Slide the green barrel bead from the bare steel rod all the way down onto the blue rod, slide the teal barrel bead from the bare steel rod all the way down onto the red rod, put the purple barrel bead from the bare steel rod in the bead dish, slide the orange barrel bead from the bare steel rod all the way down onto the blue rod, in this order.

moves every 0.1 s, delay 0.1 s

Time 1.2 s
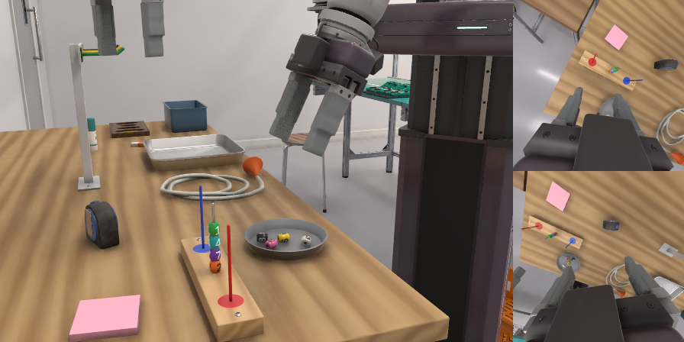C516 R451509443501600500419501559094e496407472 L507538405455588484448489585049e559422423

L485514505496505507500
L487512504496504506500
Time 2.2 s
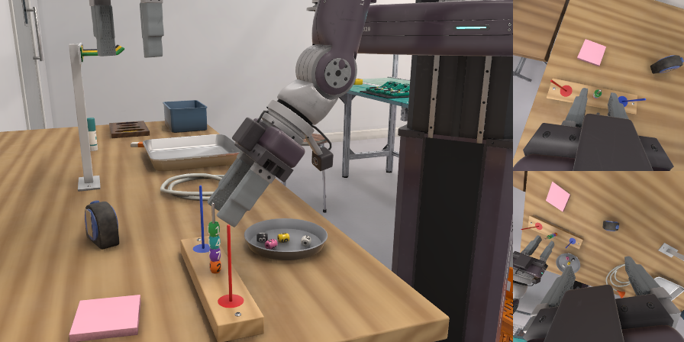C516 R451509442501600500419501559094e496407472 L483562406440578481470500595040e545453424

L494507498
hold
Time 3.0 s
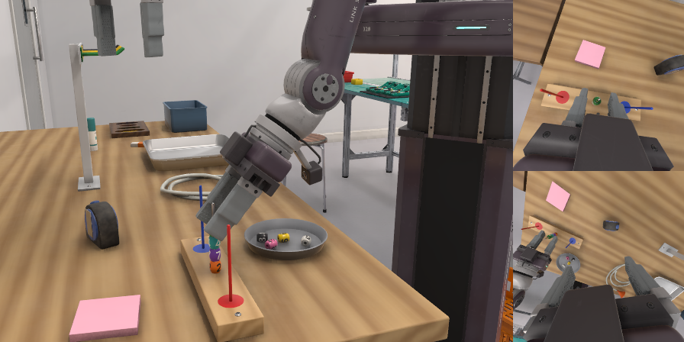C516 R451509442501600500419501559094e496407472 L482564406440578481470500595040e545455424

L502498500
hold
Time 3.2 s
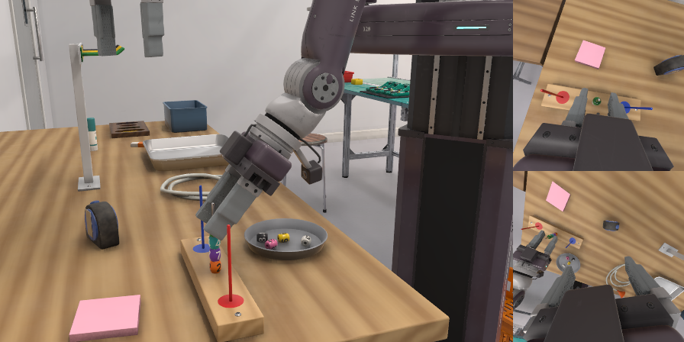C516 R451509442501600500419501559094e496407472 L482563406440578481470500595040e545455424

hold
hold
L499499499500500500486
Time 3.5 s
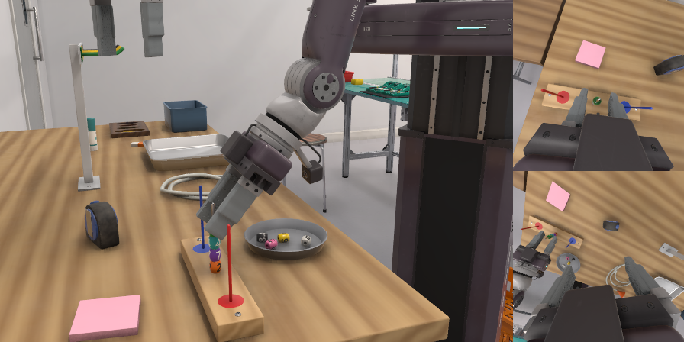C516 R451509442501600500419501559094e496407472 L482563406440578481470500595040e545455424

L498499498500500500460
L499499499
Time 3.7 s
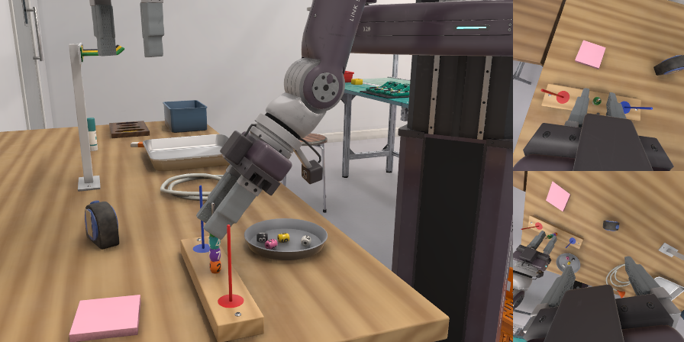C516 R451509442501600500419501559094e496407472 L481563405440578481470500595015e545455424

hold
hold
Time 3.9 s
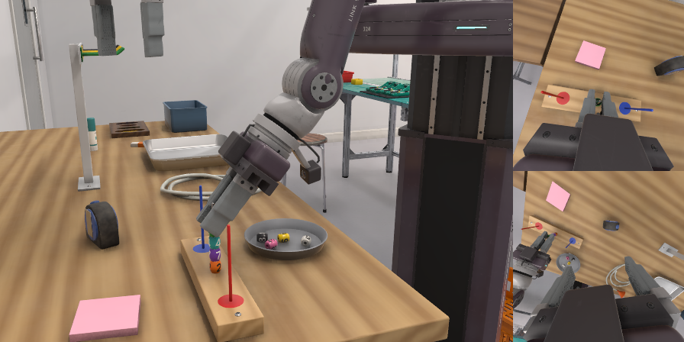C516 R451509442501600500419501559094e496407472 L481563405440578481470500595015e545455424

L500497500
L500489500
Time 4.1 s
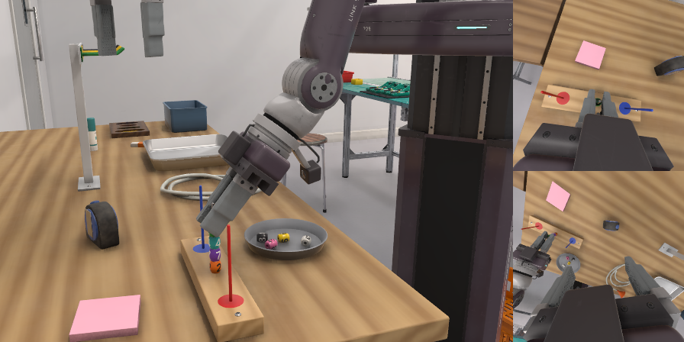C516 R451509442501600500419501559094e496407472 L481563405440578481470500595015e545455424

L500479499
L500469500
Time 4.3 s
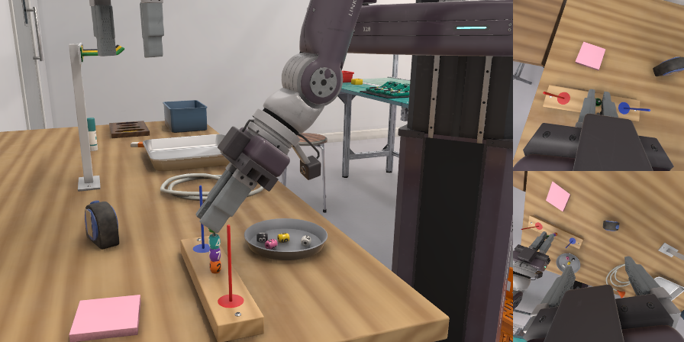C516 R451509442501600500419501559094e496407472 L481559405440578481470500595015e545452424

L499464500
L500469500
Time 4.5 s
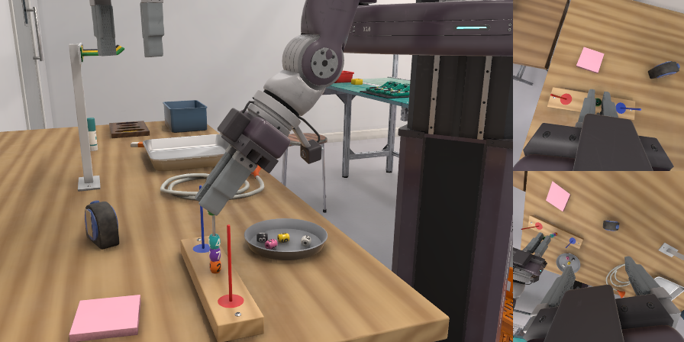C516 R451509442501600500419501559094e496407472 L481552405440578481470500595015e547445425

L499477502
L497488511
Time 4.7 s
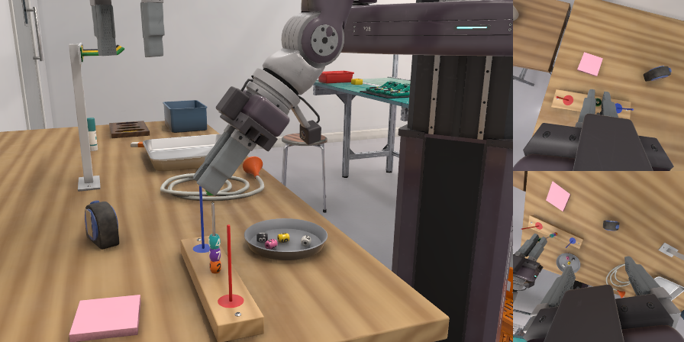C516 R451509442501600500419501559094e496407472 L481547405440578481470500595015e548441425

L494495522
L490500536
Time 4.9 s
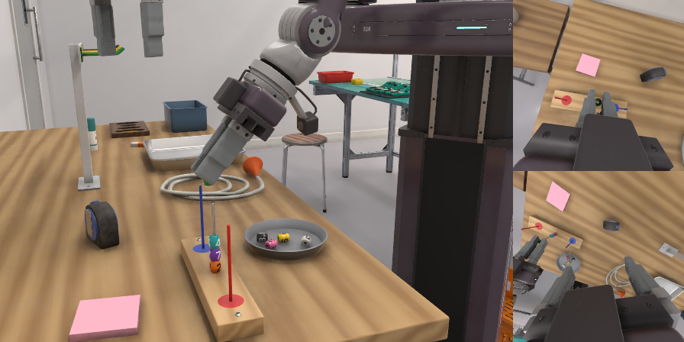C516 R451509442501600500419501559094e496407472 L479546411440578481469500595015e547440428

L487502544
L490508535
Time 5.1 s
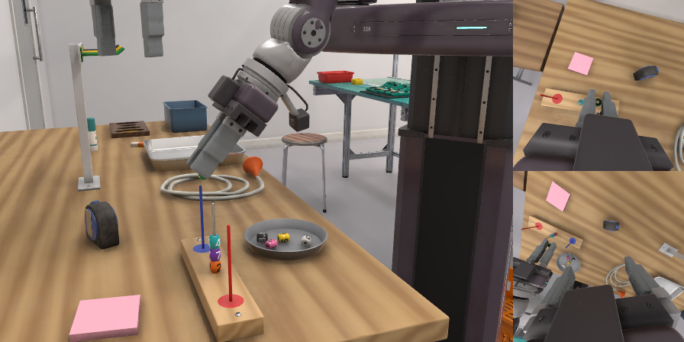C516 R451509443501600500419501559094e496407472 L475547421440578481469500595015e545441434

L495512520
L499508508
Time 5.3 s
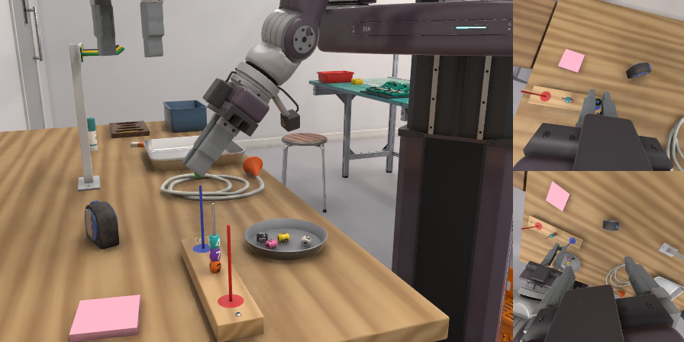C516 R451509443501600500419501559094e496407472 L475550424440578481470500595015e543444437

hold
hold
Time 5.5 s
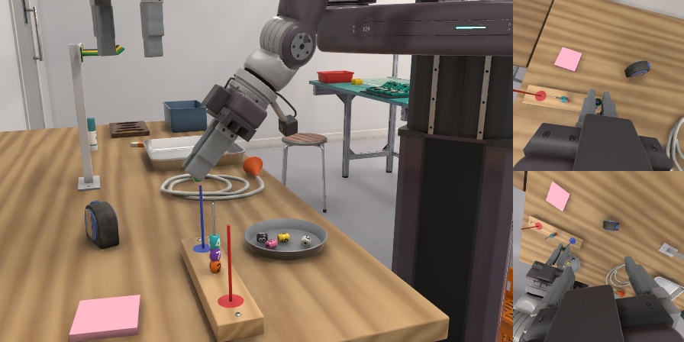C516 R451509442501600500419501559094e496407472 L475550424440578481470500595015e543444438

L501499500
hold
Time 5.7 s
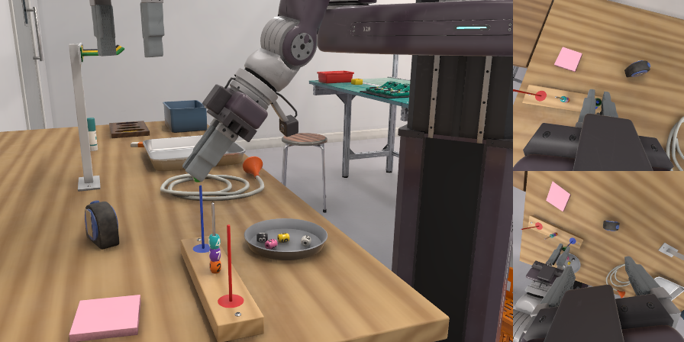C516 R451509442501600500419501559094e496407472 L475550424440578481470500595015e543445438

L502500501
L504501500
